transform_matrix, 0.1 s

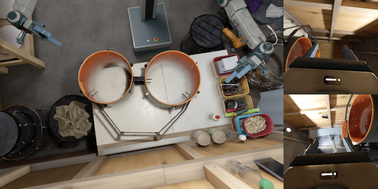R 570 -623 457, 61 79 0, 0 0 -100, 84. L 899 213 446, 53 -85 0, 0 0 100, 85. Camera 1004 -254 1182, -13 2 -99, 16 99 0
right matrix: 0.790 0.002 0.613 0.570 -0.613 -0.002 0.790 -0.623 0.003 -1.000 0.000 0.457; gripper: 0.084
left matrix: 0.848 -0.004 0.530 0.899 0.530 0.001 -0.848 0.213 0.003 1.000 0.003 0.446; gripper: 0.085

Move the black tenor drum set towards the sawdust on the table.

right matrix: 0.790 0.002 0.613 0.570 -0.613 -0.002 0.790 -0.624 0.003 -1.000 0.000 0.431
left matrix: 0.848 -0.004 0.530 0.899 0.530 0.001 -0.848 0.213 0.003 1.000 0.003 0.420
